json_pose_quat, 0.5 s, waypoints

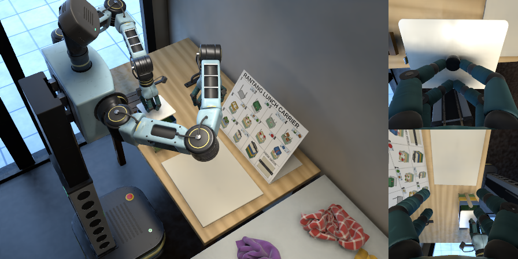R 410 -234 1220, 0 0 -100, -100 -1 0, 72, tips 19 -44 131, 19 44 131, -19 44 131, -19 -44 131. L 294 16 1018, 0 -14 -99, 0 -99 14, 17, tips 19 16 130, 19 -17 131, -19 -6 127, -19 6 127. Base. Camera -182 -1055 2312, 34 53 -78, 84 -54 0
{"right": {"position": [0.410, -0.234, 1.220], "rotation": [0.001, -0.710, 0.704, 0.000], "gripper": 0.072, "thumb": [0.019, -0.044, 0.131], "index": [0.019, 0.044, 0.131], "middle": [-0.019, 0.044, 0.131], "ring": [-0.019, -0.044, 0.131]}, "left": {"position": [0.294, 0.016, 1.018], "rotation": [0.071, 0.997, -0.001, 0.001], "gripper": 0.017, "thumb": [0.019, 0.016, 0.130], "index": [0.019, -0.017, 0.131], "middle": [-0.019, -0.006, 0.127], "ring": [-0.019, 0.006, 0.127]}, "base": [0.000, 0.000, 0.000]}

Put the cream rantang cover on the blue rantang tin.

{"right": {"rotation": [0.000, -0.710, 0.704, 0.000], "middle": [-0.019, 0.043, 0.131]}, "left": {"position": [0.293, 0.020, 1.006], "rotation": [0.057, 0.998, -0.001, 0.000], "gripper": 0.002, "thumb": [0.019, 0.002, 0.125], "index": [0.019, 0.005, 0.121], "middle": [-0.019, 0.004, 0.122], "ring": [-0.019, -0.004, 0.122]}}
